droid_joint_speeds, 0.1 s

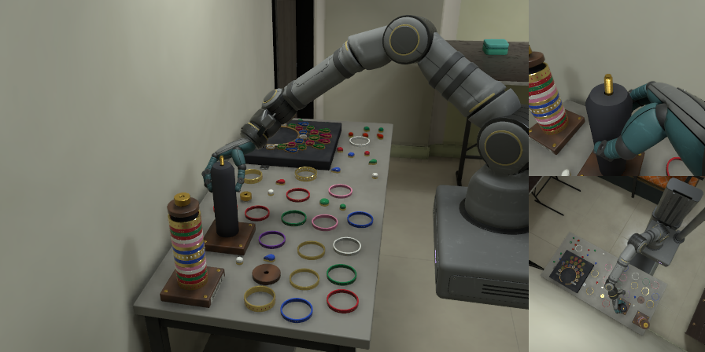R joints 28 48 19 82 58 42 -50, 612 25 138, -7 69 -72, 100 9 -2, 45, tips 12 10 105, 17 68 105, 3 68 105. Torso joints 538. Base. Camera 262 980 709, 23 -85 -48, -97 -24 -4

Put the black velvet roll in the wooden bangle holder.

[0.00, 0.03, 0.01, 0.00, 0.01, -0.02, -0.03, 0.48, -0.005, -0.031, 0.001, 0.000, 0.020, 0.000, -0.001, 0.024, 0.009, 0.000, 0.000, 0.000, 0.00]
